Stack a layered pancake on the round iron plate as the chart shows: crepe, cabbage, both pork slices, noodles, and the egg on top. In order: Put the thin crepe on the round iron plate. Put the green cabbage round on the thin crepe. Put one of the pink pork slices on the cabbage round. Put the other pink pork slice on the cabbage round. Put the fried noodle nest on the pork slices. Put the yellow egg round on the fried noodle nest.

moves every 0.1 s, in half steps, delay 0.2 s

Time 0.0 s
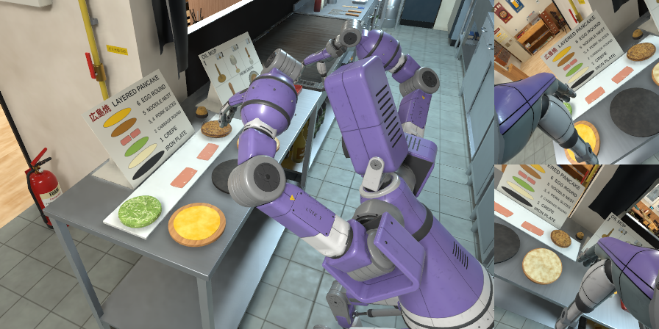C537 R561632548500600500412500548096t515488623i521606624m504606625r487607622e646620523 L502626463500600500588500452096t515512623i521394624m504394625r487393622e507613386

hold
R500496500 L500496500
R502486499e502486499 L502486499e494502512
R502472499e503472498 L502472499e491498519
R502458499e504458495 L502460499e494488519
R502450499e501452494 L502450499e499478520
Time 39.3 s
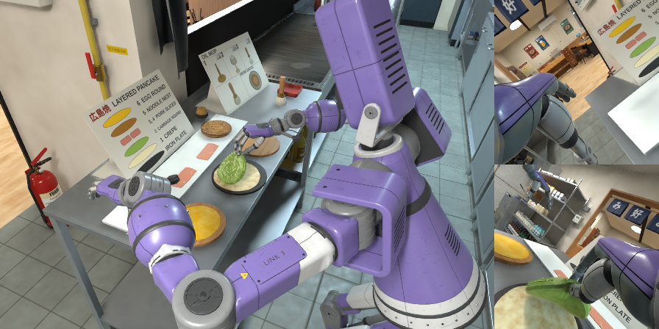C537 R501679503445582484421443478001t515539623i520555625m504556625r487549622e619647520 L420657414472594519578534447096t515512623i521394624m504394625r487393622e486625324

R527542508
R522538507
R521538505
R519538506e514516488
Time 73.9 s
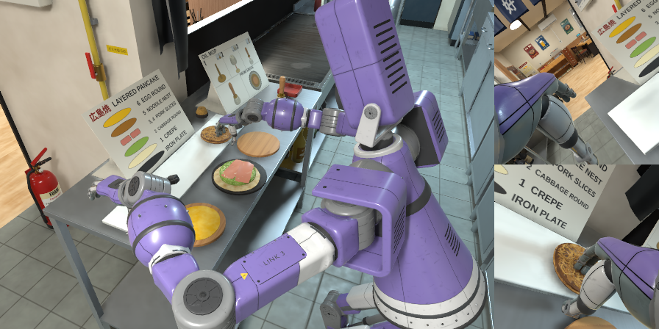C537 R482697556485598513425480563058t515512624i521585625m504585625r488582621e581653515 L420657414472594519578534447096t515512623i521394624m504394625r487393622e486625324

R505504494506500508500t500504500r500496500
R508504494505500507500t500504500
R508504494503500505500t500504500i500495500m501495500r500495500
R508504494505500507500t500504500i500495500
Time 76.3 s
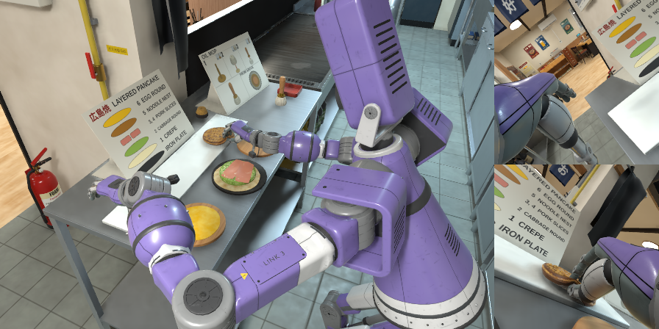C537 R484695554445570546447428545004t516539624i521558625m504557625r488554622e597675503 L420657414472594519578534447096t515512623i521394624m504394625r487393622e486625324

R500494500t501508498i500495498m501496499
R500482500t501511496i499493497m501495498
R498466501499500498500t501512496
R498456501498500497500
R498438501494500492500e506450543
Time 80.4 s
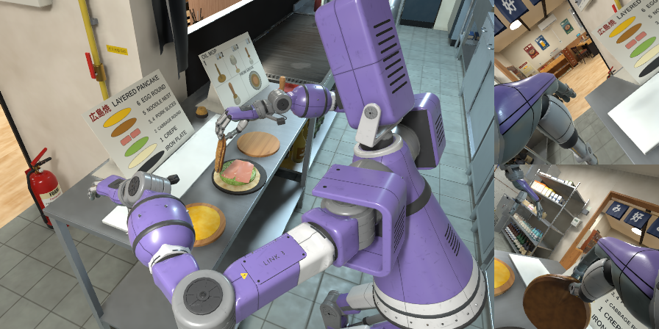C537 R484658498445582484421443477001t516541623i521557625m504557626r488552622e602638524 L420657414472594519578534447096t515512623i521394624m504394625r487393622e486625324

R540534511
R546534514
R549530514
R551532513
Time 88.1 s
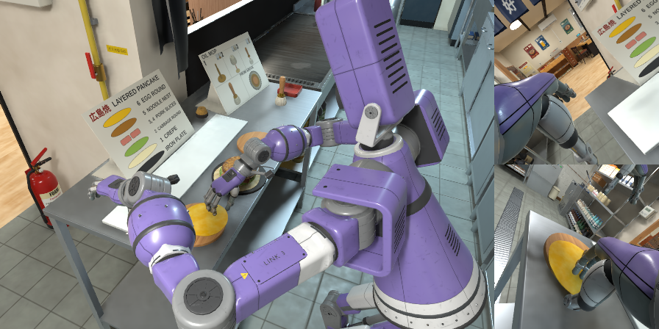C537 R483699455479597491422477442036t515522625i521573625m504573625r488569622e576659510 L420657414472594519578534447096t515512623i521394624m504394625r487393622e486625324

R500502500502500496500t500505500i500494500m500494500r500496500
R497502500506500491500t500505500i500493500m500494500
R497502500511502485500t500505500i500493500m500494500r500496500
R496502498515502480500i500492499m500493499
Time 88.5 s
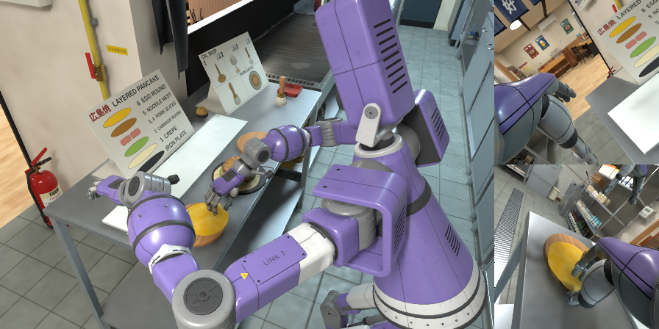C537 R483698454479597491422478442026t515528625i521569626m504569626r488565622e576659509 L420657414472594519578534447096t515512623i521394624m504394625r487393622e486625324

R496502498515500477500t500506498i500493498m500497498r500496500
R496504498513500481500t501511497i500490497m500496498r500495500
R496504498510500486500t501515496i500488497m501496499
R496504498507500490500
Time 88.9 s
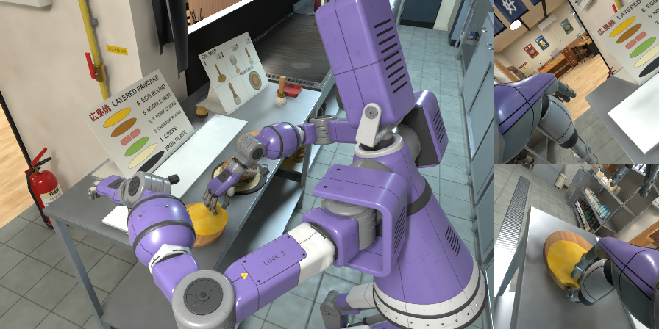C537 R482697454492600500419494441014t515534624i521565626m504562625r488560622e567654507 L420657414472594519578534447096t515512623i521394624m504394625r487393622e486625324

R496504498507500490500
R496504498507500490500t500505498i499495499m500498500r500498500
R495504496507500490500i499494499
Rt500506498
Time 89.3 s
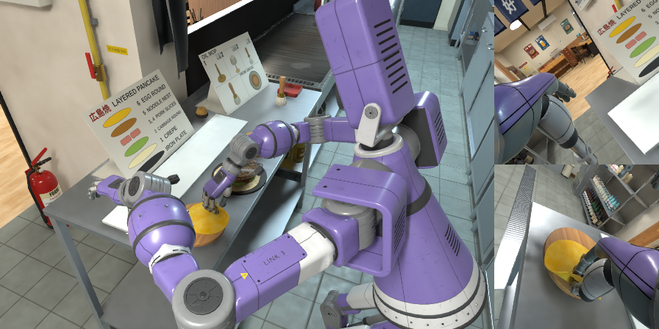C537 R481697453498600505419501441000t516544622i521557624m505558624r488557622e563653505 L420657414472594519578534447096t515512623i521394624m504394625r487393622e486625324

Ri500495498m500498499r500499500
R501504502502500499500t501508497i500495498r500499500
hold
R500504500r500499500
hold
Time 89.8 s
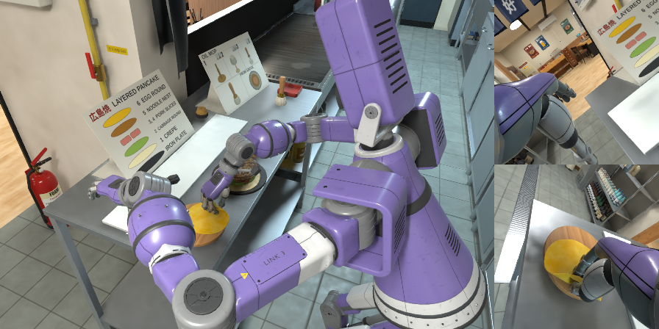C537 R481697453503600508419507441000t516543622i521556624m504557624r488554622e560652504 L420657414472594519578534447096t515512623i521394624m504394625r487393622e486625324

R500494500
R500482500
R500464500498500501500
R501450502495500503500
R501430502492500506500e503470518
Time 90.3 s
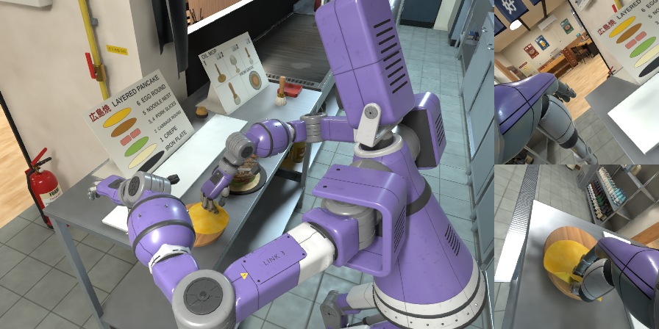C537 R481695453503600508419507441000t516543622i521556624m504557624r488554622e560650505 L420657414472594519578534447096t515512623i521394624m504394625r487393622e486625324

R501416502491500509500
R500406503490500510500
R501406502489500508500
R502406503489500508500
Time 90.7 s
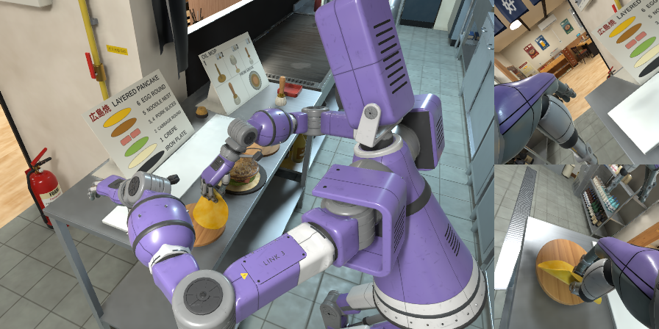C537 R481679453498600503419500441000t516543622i521556624m504557624r488554622e561644508 L420657414472594519578534447096t515512623i521394624m504394625r487393622e486625324

R500404507488500511500
R498418528490506510500
R495428555491512511500
R492452579491518511500e540484528
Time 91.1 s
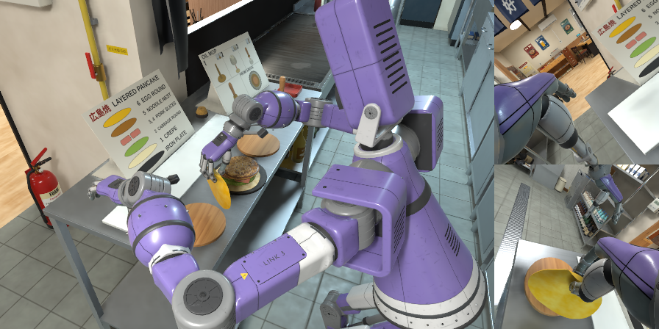C537 R481662454491600495420490441000t516543622i521556624m504557624r488554622e562639510 L420657414472594519578534447096t515512623i521394624m504394625r487393622e486625324

R490474593494522512500
R488488604494524512500
R488500604495524511500
R488506597495524511500
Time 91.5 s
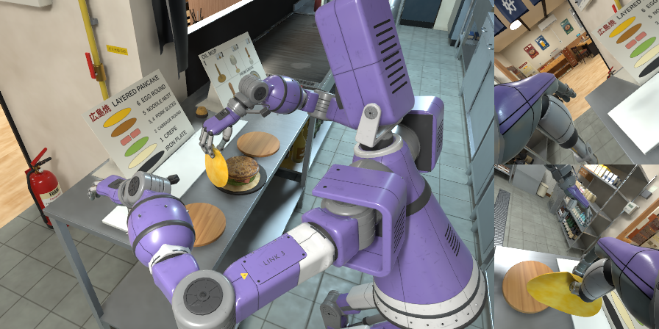C537 R478650471481598491414479454000t516543622i521556624m504557624r488554622e572636517 L420657414472594519578534447096t515512623i521394624m504394625r487393622e486625324

R488510590497522510500
R490508573496518508500
R495506548496512505500
R497504527
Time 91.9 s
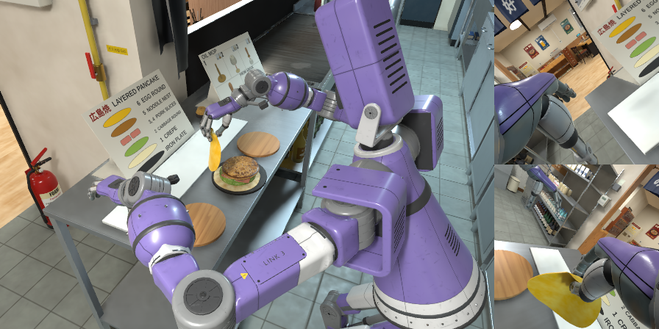C537 R476651491472596491409471470000t516543622i521556624m504557624r488554622e578639519 L420657414472594519578534447096t515512623i521394624m504394625r487393622e486625324

R499502508501502502500
hold
hold
hold
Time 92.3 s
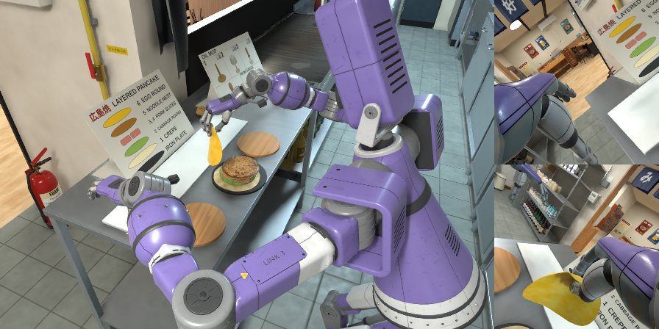C537 R475652496470595491409469474000t516543622i521556624m504557624r488554622e579639519 L420657414472594519578534447096t515512623i521394624m504394625r487393622e486625324

hold
hold
hold
hold
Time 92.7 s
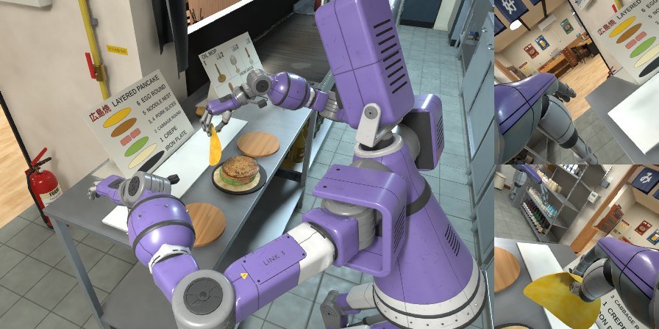C537 R475652496470595491409469474000t516543622i521556624m504557624r488554622e579639519 L420657414472594519578534447096t515512623i521394624m504394625r487393622e486625324

hold
hold
hold
hold
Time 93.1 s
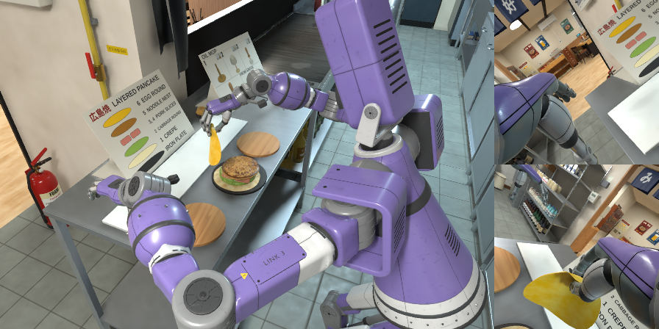C537 R475652496470595492409469474000t516543622i521556624m504557624r488554622e579639519 L420657414472594519578534447096t515512623i521394624m504394625r487393622e486625324

hold
hold
hold
hold
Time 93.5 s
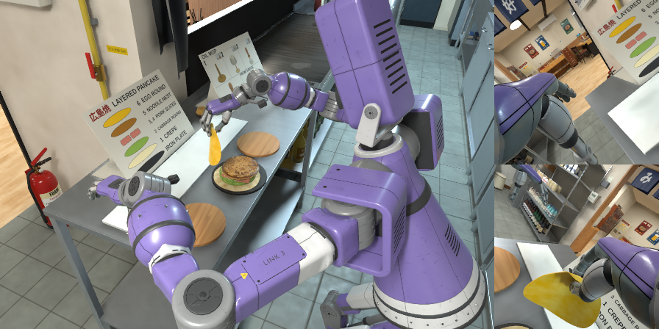C537 R475652496470595492409469474000t516543622i521556624m504557624r488554622e579639519 L420657414472594519578534447096t515512623i521394624m504394625r487393622e486625324

hold
hold
hold
hold
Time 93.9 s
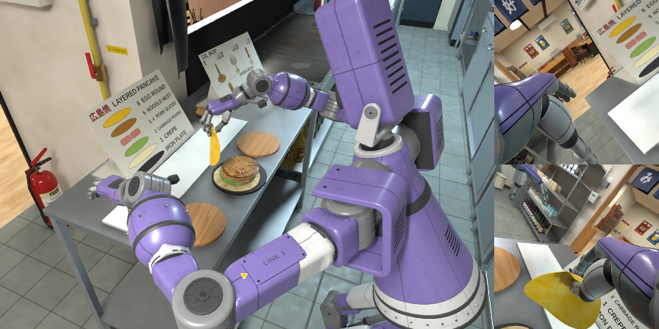C537 R475652496470595492409469474000t516543622i521556624m504557624r488554622e579639519 L420657414472594519578534447096t515512623i521394624m504394625r487393622e486625324

hold
hold
hold
hold
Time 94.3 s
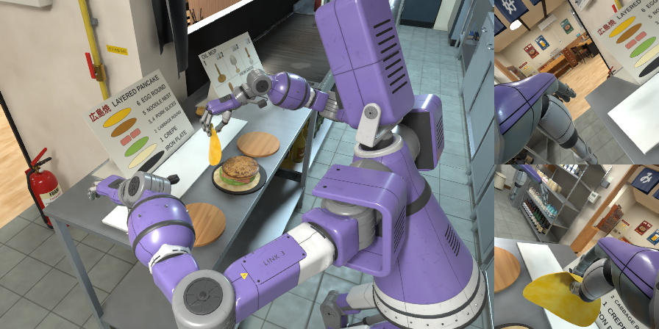C537 R475652496470595492409469474000t516543622i521556624m504557624r488554622e579639519 L420657414472594519578534447096t515512623i521394624m504394625r487393622e486625324

hold
hold
hold
hold
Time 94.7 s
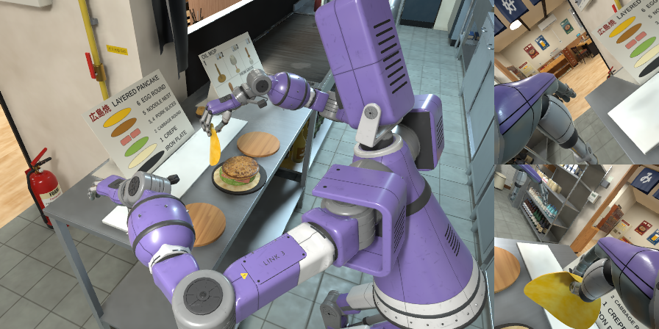C537 R475652496470595492409469474000t516543622i521556624m504557624r488554622e579639519 L420657414472594519578534447096t515512623i521394624m504394625r487393622e486625324

hold
hold
hold
R507514503
R516528506
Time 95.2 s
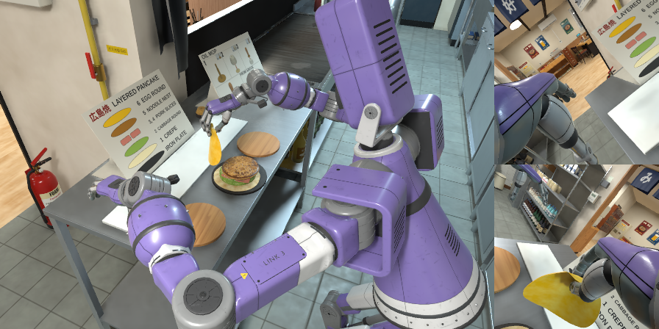C537 R475652496470595492409469474000t516543622i521556624m504557624r488554622e579639519 L420657414472594519578534447096t515512623i521394624m504394625r487393622e486625324

R525538507
R529540509
R536540509e546512509
R542538512500500503500e556510510
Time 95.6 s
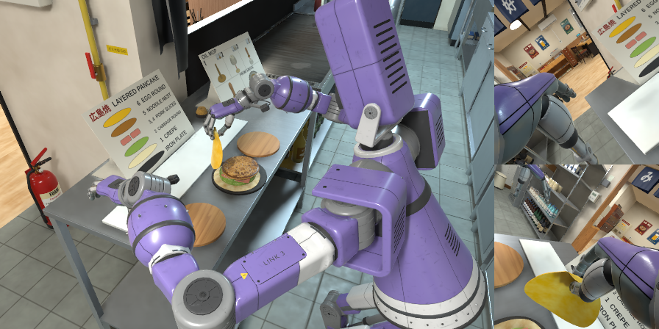C537 R478657497470595492409469474000t516543622i521556624m504557624r488554622e583642520 L420657414472594519578534447096t515512623i521394624m504394625r487393622e486625324

R546538514
R548536515498500504500
R546538514
R545538512498500504500
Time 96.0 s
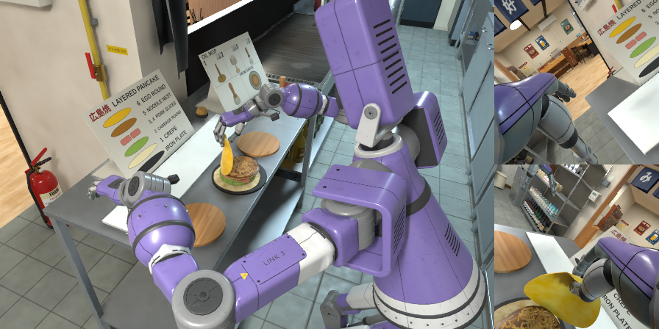C537 R487666499469595492409467474000t516543622i521556624m504557624r488554622e597645522 L420657414472594519578534447096t515512623i521394624m504394625r487393622e486625324

R540536511498500504500
R534534510498500504500
R533534509498498504500
R534536510499498506500
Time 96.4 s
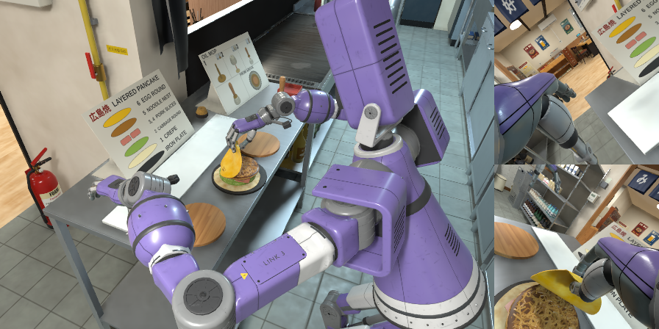C537 R496673502466593490410464474000t516543622i521556624m504557624r488554622e606646522 L420657414472594519578534447096t515512623i521394624m504394625r487393622e486625324

R533536511499500506500
R531536510497500507500
R527530508
R523524505498500504500
